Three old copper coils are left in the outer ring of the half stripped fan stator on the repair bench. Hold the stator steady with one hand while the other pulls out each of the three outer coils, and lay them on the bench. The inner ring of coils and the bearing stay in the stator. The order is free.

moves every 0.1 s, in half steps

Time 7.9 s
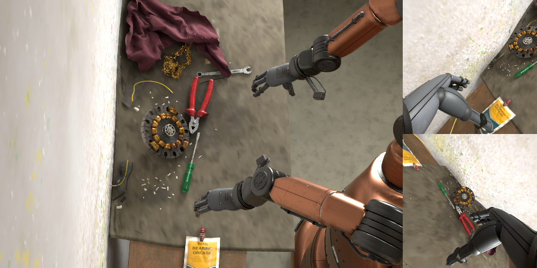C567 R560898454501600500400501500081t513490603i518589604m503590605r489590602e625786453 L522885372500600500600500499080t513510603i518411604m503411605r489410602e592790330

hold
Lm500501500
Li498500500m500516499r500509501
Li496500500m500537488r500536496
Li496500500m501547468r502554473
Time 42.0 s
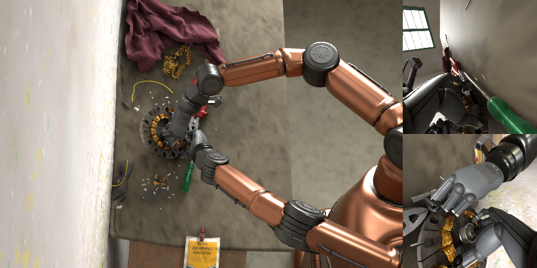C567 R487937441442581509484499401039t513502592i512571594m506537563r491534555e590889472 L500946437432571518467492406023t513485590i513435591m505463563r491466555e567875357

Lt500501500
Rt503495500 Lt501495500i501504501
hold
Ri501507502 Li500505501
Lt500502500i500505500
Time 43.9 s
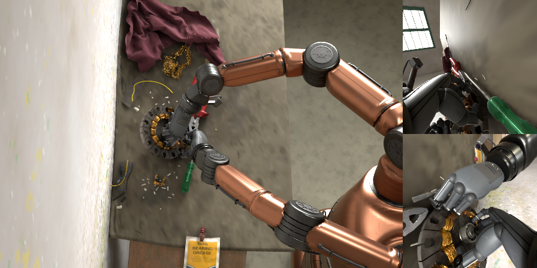C567 R487937441442581509484499401039t512502592i513571594m506537563r491534555e590889472 L500946437432571518467492406015t514482591i515446592m505463557r491466551e567875357

L496504501
L498502501m500500498r500499498
L498498501m500500498
L501496502
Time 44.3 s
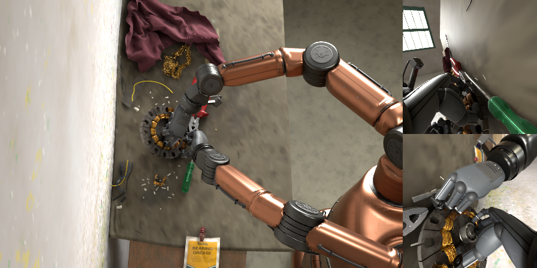C567 R487937441442581508484499401039t512502592i513571594m506537563r491534555e590889473 L500946437432571518467491406015t514482592i515445592m505463554r491465549e567874357

L503494501m500499498r500499498
L504492502
L504492499
L501498502t500494498i501508497r500499499
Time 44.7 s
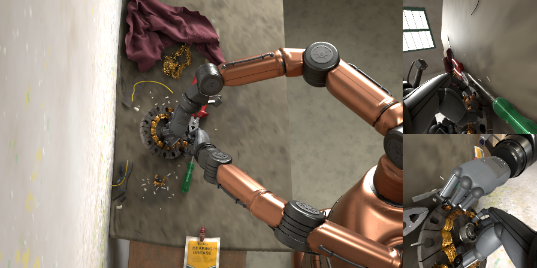C567 R487937441442581508484499401039t512502592i513572594m506537563r491534555e590889472 L501944436432571518467492406008t514478589i516453589m505462553r491464547e567872356

Li501505499
Lt501498501i500501503m500501509r500502509
Rt502494500 Lt501497501i500501503
Lt500496501i500502502r500502507
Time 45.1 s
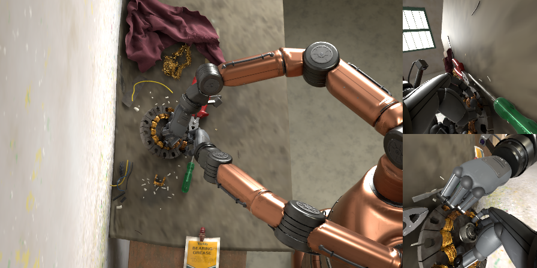C567 R487937441442581508484499401039t512502592i513571594m506537563r491534555e590889473 L501944437432571518467492406002t515474590i516456591m505464561r491466555e567871356

Lm500500503
Lt500501500i499494500
L502496499t499513501i498482500
L506488498t499514500i498482500
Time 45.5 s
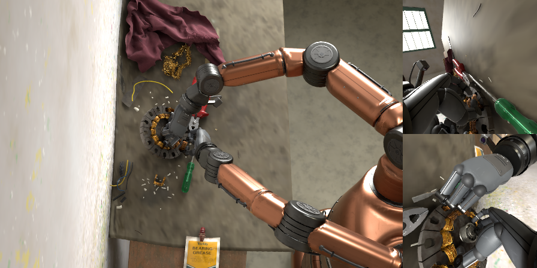C567 R487937441442581509484499401039t512502592i513572594m506537563r491534555e590889473 L502943436432571518467492406011t514479591i515446592m505464562r491466555e567870355

Rt503494500 L503490498t499511501i498485500
Lt500505500
Rt504494500 Lt500502500
Rt502494500
Rt503494500
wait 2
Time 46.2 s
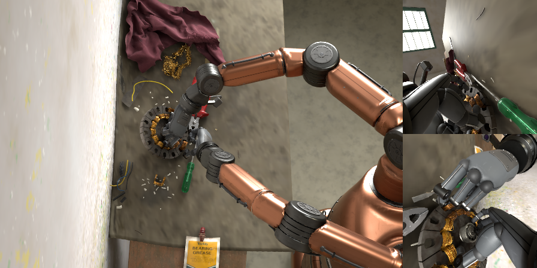C567 R487937441442581508484499401039t512502592i513572594m506537563r491534555e590889473 L503942436432571518467492406024t514486591i513436592m505464562r491466555e567868354

hold
L495504503
L494506502
L494506502500500500500
hold
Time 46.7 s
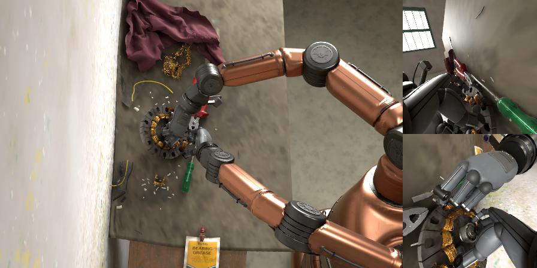C567 R487937441442581508484499401039t512502592i513572594m506537563r491534555e590889473 L503942436431571518467492406024t514486591i513436592m505464562r491466555e567869354

hold
L492514503502500499500
L486522504502498499500
L483524504502498499500
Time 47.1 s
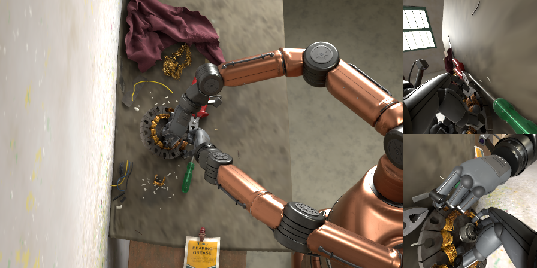C567 R487937441442581508484499401039t512502592i513572594m506537563r491534555e590889473 L501944437431571518467493406024t514486591i513436592m505464562r491466555e567871355

L485520503
L487518502
L488514503
L491510504
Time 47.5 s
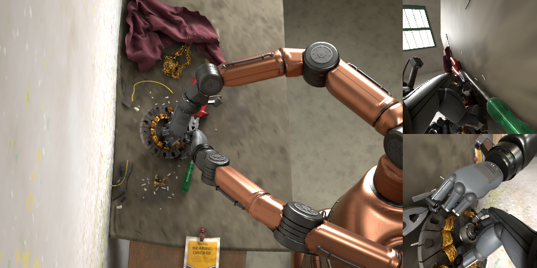C567 R487937441442581509484499401039t512502592i513572594m506537563r491534555e590889472 L500946437432571518467493406024t514486590i514436591m505464562r491466555e567876356

R492526506
hold
R492528506 Lt500495500i500505500
hold
hold
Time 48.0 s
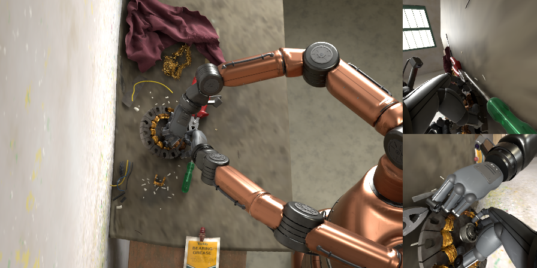C567 R487937441442581509484499401039t512502592i513572594m506537563r491534555e590889472 L499946437431570518468493406020t514484590i514440591m505464562r491466555e567876357

Lt500501500i501504500
Li500504501
Li500504501
Li500504501
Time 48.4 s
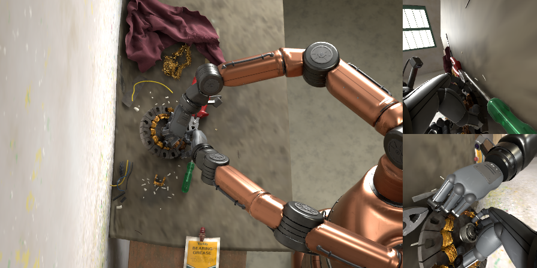C567 R487937441442581509484499401039t512503592i512572594m506537563r491534555e590889472 L500946437432570519467493406019t514486590i514444591m505464562r491466555e567876357

Li501504501
Ri501507500 Li500504500
Li500504500
Lt500496500i500503499
